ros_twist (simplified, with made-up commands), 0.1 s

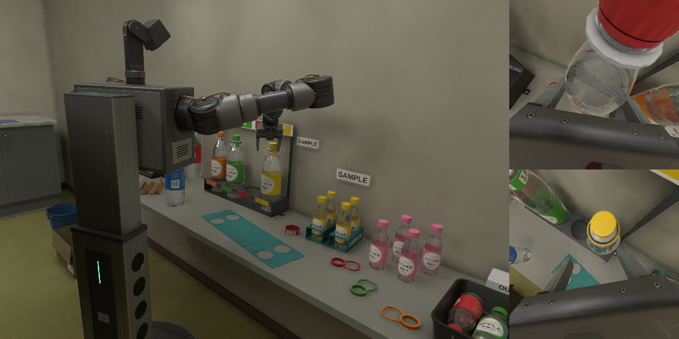R 509 -329 322, 43 17 -89, 37 -93 0, 81. L 739 196 251, 72 -14 -68, -20 -98 0, 93. Base. Camera -902 -776 629, 91 33 -27, 35 -94 4

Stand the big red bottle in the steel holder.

right_twist: {linear: {x: -0.074, y: 0.034, z: -0.189}, angular: {x: -0.06, y: 0.09, z: -1.18}}
right_gripper: {position: 0.081}
left_twist: {linear: {x: -0.166, y: -0.118, z: 0.110}, angular: {x: 0.01, y: -0.01, z: 0.13}}
left_gripper: {position: 0.079}
cmd_vel: {linear: {x: 0.000, y: 0.000}, angular: {z: 0.00}}
